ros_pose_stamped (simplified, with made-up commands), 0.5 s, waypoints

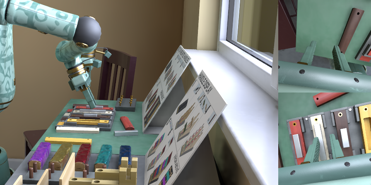R 431 -17 60, 42 -10 -90, -21 -98 1, 25. L 436 228 81, 0 1 -100, -22 -97 -1, 40. Camera 235 -1672 460, 21 95 -21, 98 -21 4
right_pose: {position: {x: 0.4313, y: -0.0171, z: 0.0595}, orientation: {x: 0.969, y: -0.102, z: 0.222, w: 0.027}}
right_gripper: {position: 0.0251}
left_pose: {position: {x: 0.4356, y: 0.2284, z: 0.0811}, orientation: {x: -0.994, y: 0.112, z: 0.000, w: 0.004}}
left_gripper: {position: 0.0399}

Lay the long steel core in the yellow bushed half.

right_pose: {position: {x: 0.4777, y: -0.1234, z: 0.0596}, orientation: {x: 0.993, y: -0.043, z: 0.108, w: 0.012}}
left_pose: {position: {x: 0.4355, y: 0.1598, z: 0.0478}, orientation: {x: -0.993, y: 0.117, z: -0.003, w: 0.001}}
